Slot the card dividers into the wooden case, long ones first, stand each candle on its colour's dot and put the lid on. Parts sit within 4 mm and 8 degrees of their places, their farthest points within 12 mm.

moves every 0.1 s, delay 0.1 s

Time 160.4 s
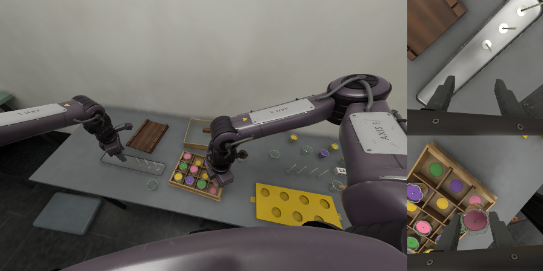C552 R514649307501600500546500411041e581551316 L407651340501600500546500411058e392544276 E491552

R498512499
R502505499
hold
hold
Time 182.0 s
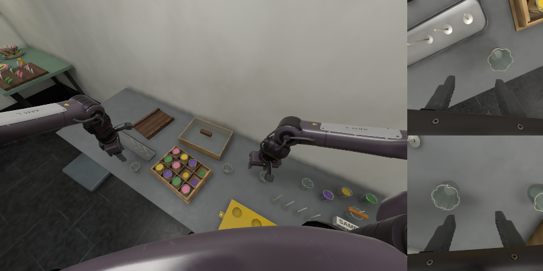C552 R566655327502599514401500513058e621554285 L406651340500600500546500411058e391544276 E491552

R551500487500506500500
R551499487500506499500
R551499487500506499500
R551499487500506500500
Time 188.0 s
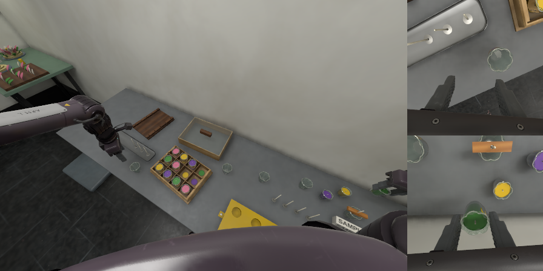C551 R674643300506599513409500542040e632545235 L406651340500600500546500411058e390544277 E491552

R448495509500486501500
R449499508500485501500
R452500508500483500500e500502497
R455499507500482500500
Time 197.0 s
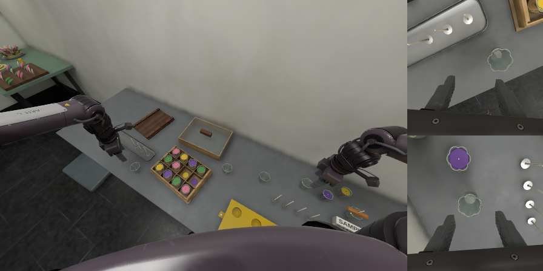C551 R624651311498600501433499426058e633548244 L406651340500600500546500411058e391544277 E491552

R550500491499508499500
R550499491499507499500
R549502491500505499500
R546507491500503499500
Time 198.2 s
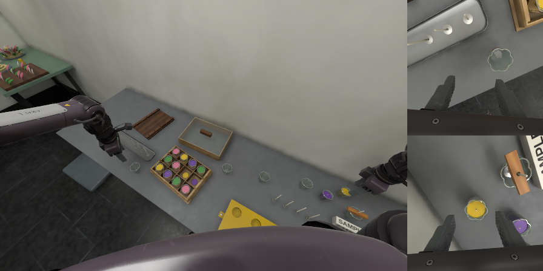C551 R663657305500600500422500438058e632549249 L406651340500600500546500411058e391544277 E491552

hold
R497499499
hold
hold
hold
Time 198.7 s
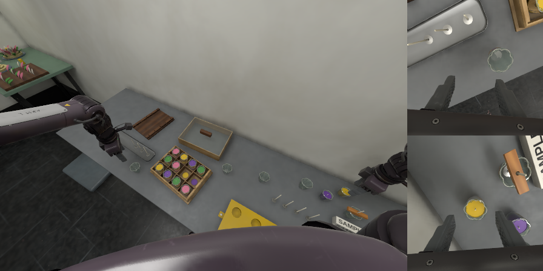C551 R663657305500600500422500438058e632548248 L406651340500600500546500411058e391544277 E491552

R499499499500498500500
R499500499500495500500
R499501499500491500500
R499501499500487500500
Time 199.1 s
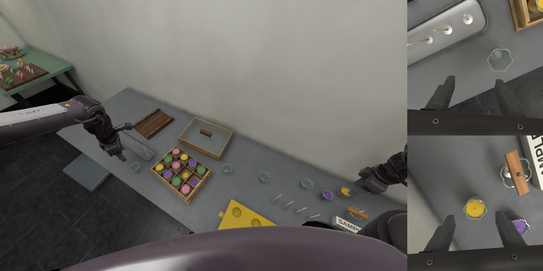C551 R662658305500600500424500435058e632548248 L406651340500600500546500411058e391544277 E491552

R499501499500485500500
R499501499501484500500
R499501499501484500500
R499501499500484500500
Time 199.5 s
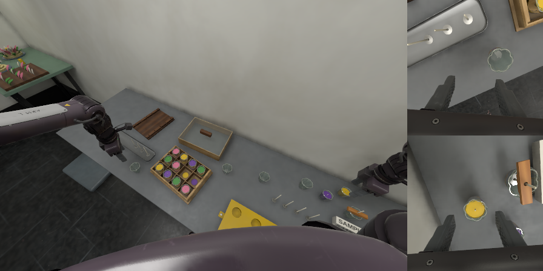C551 R662659305500600500440500420058e632548249 L406651340500600500546500411058e391544277 E491552

R499501499500484500500
R499501499500484500500
R498501499500484500500
R499500499501484500500
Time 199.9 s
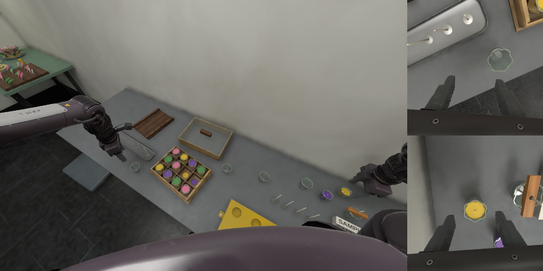C551 R662660305500600500462500407058e632548250 L406651340500600500546500411058e391544277 E491552

R499501499501485500500
R499502499500487500500
R499505499500491500500
R499508499
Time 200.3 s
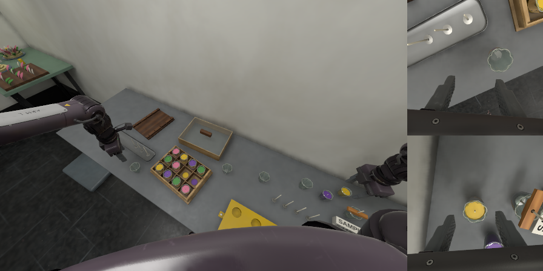C551 R662661305499600500484500401058e632548251 L406651340500600500546500411058e391544277 E491552

hold
hold
hold
hold
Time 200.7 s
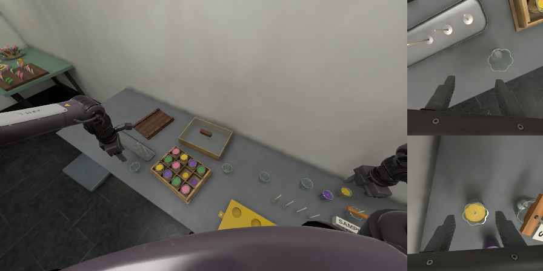C552 R662663305499600500488500401058e632549252 L406651340500600500546500411058e391544277 E491552

R500506499500500499500
R500512499500499499500
R499513499
R499512499
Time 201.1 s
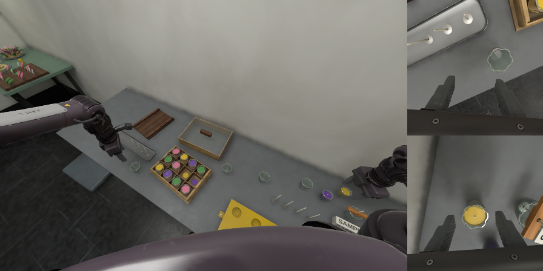C551 R663666305500600500488500401058e632549253 L406651340500600500546500411058e391544277 E491552

R499507498
hold
hold
hold
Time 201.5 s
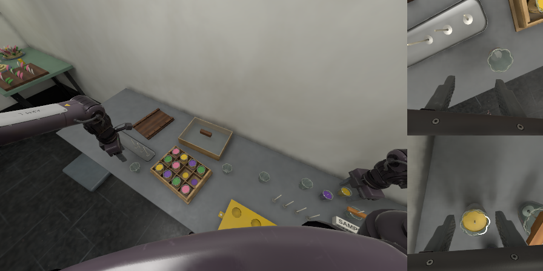C551 R662669305500600500488500401058e632550255 L406651340500600500546500411058e391544277 E491552

hold
R500499499500500500477
hold
R499499499
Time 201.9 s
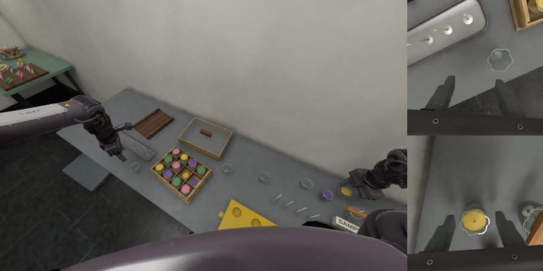C551 R662669305500600500488500401058e632550255 L406651340500600500546500411058e391544277 E491552

hold
hold
hold
hold
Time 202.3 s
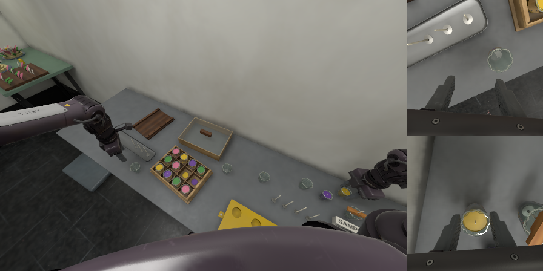C551 R662669305500600500488500401041e632551255 L406651340500600500546500411058e391544277 E491552

hold
R499495499500500500494
R499487499
R498474499e502497487
R497460499e503495479
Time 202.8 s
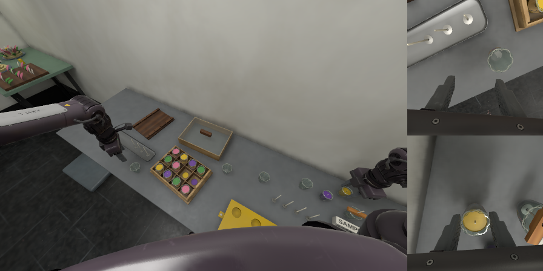C552 R662667305500600500488500401041e632550254 L406651340500600500546500411058e390544277 E491552

R490453499
R479454500
R467463503500499500500
R456476505
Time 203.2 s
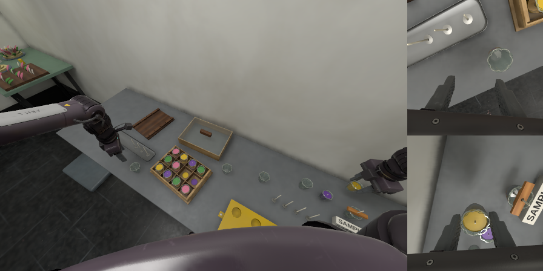C551 R658648305500600500488500401041e632546243 L406651340500600500546500411058e390544277 E491552

R449488506499498500500
R446496506
R445500506500498501500e501505506
R446499506501497501500e501506508
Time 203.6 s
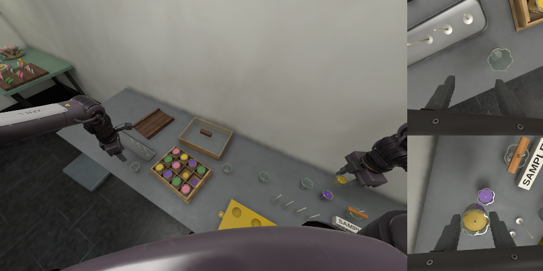C551 R637642308501600500491500400041e632545239 L406651340500600500546500411058e391544277 E491552

R446499505500497500500e501505515
R446500505500498500500
R446499506500498501500
R446499506500497501500
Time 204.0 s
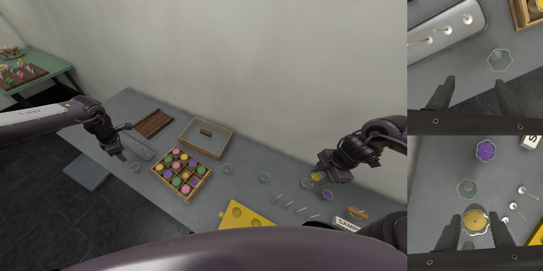C551 R613642311501600500495500400041e633547244 L406651340500600500546500411058e391544277 E491552

R446499506500497500500
R446499505500497500500
R446499505
R447499506500498500500
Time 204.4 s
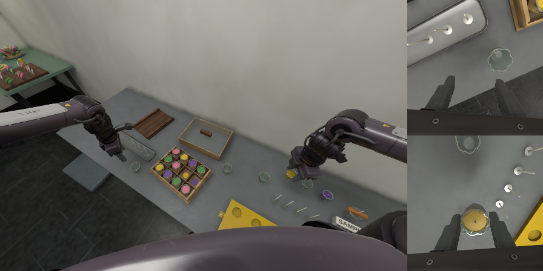C551 R589642313500600500499500400041e632550258 L406651340500600500546500411058e391544277 E491552

R447499506500497500500
R446499506500497501500e479510549
R446500505500497501500e473504551
R446499505500497500500e467496553
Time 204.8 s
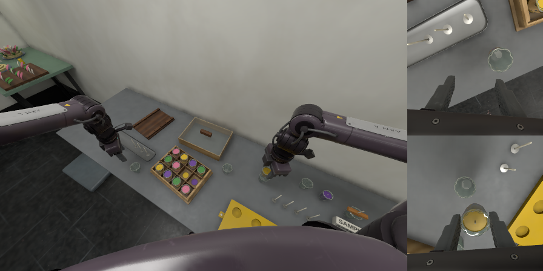C552 R565642316500600500503500400041e625555278 L406651340500600500546500411058e391544277 E491552

R446499506500498500500e461490552
R447499506500498501500e456484548
R447499505500497501500e452481543 Le503502503
R447498505500497500500e448484538
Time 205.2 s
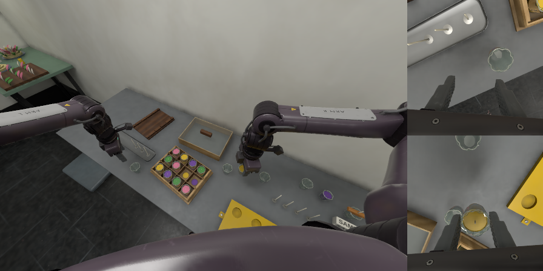C552 R541642319500600500507500400041e608551300 L406651340500600500546500411058e391544276 E491552

R448499505500497500500e449494531
R447500505e448495525
R447499506501498501500e445491520
R448498506501497501500e446495515
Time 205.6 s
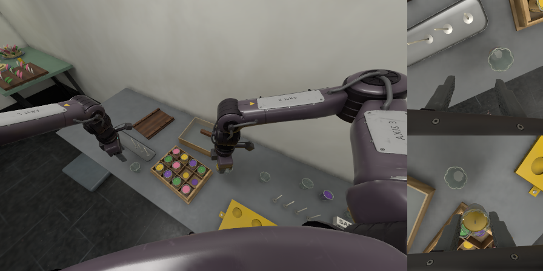C552 R517641322500600499510499401041e585545314 L407650340500600500546500411058e391544276 E491552

R448499505e448501511
R448502505500499500500
R452508505
R458517504
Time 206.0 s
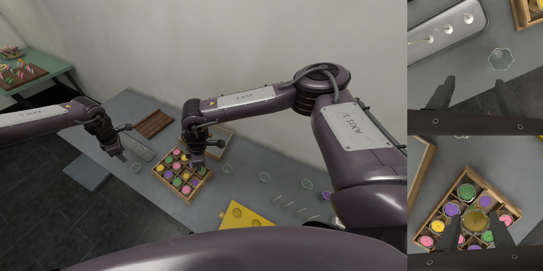C552 R493644325501600500513500401041e561547319 L407652340501600500546500411058e392545276 E491552

R471520503
R488519501
R498513500
hold
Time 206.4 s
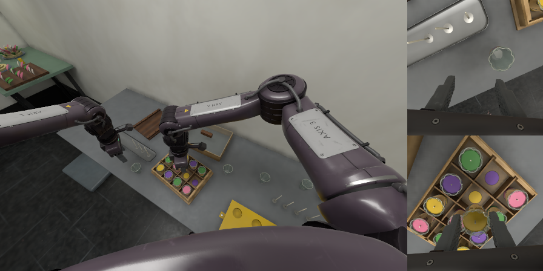C552 R480653326501600500513500401041e547553318 L407653340501600500546500411058e392545276 E491552

R502500499500499501500
hold
R501499499500500500500
hold
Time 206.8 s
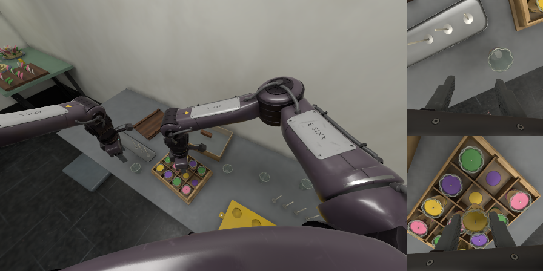C552 R480654326500600500514500401041e547554318 L407652340500600500546500411058e392545276 E491552

hold
R503499499
hold
hold
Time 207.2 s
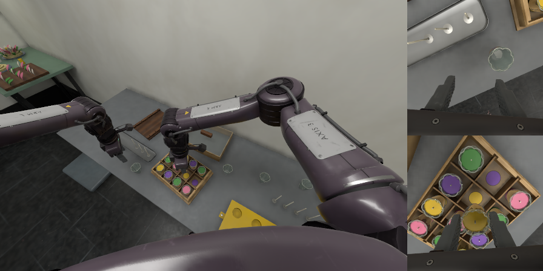C552 R480654326500600500514500401041e547554318 L407652340501600500546500411058e392545276 E491552

hold
R502507498
R502516497
R502526497
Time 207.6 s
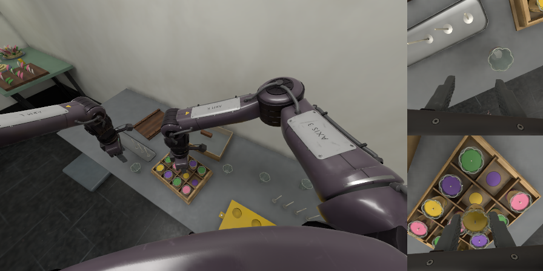C552 R480655326500600500514500401041e547554318 L407652340501600500546500411058e392545276 E491552

R502532498501500500500
R501526499
R501515499
R501505499
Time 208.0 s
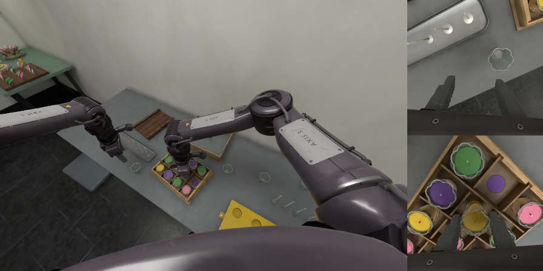C552 R481667325500600500514500401041e545562317 L407652340501600500546500411058e392545276 E491552

hold
R502500499
hold
R502500499500500500518
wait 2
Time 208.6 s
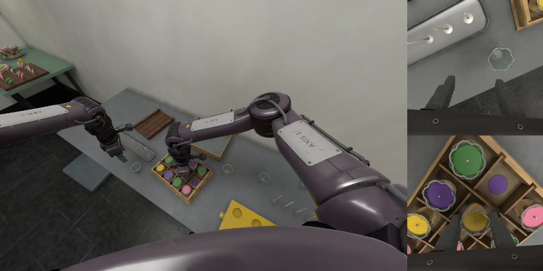C552 R481669326500600501514501401041e545563317 L407652340501600500546500411058e392545276 E491552

hold
hold
hold
R500498499
R500491499
